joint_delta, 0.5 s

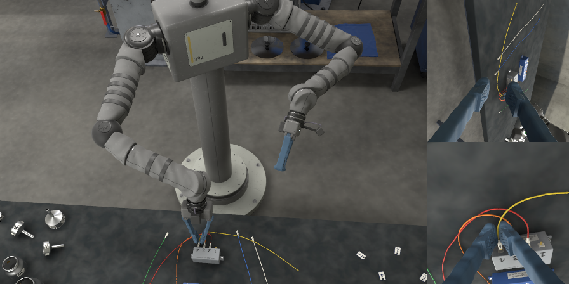R joints 79 39 -94 83 -141 87 51, 660 -278 28, 29 -15 -95, 45 90 0, 2. L joints 56 50 -68 120 59 -51 133, 572 67 147, 58 -59 -56, 40 -39 83, 24. Camera 1297 -350 1442, -57 15 -81, 35 93 -8

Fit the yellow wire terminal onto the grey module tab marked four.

R499493504471506489483498 L501499499497501500498500
